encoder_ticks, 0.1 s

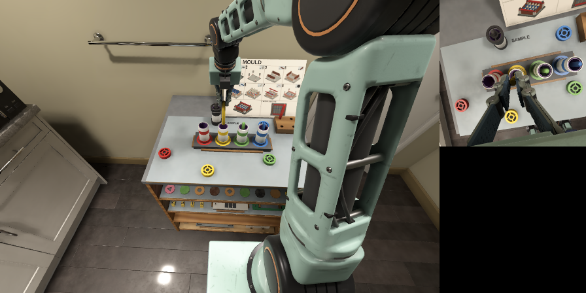R joints -5 19 13 98 -13 46 23, 576 131 264, 31 1 -95, 2 -100 0, 13. Torso joints 394. Base. Camera -4 136 686, 64 1 -77, 2 -100 0
1991,2269,2198,3162,1903,2575,2312,13,394,0,0,2048

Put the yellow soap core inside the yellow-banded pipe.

1987,2284,2194,3178,1896,2546,2320,10,394,0,0,2048
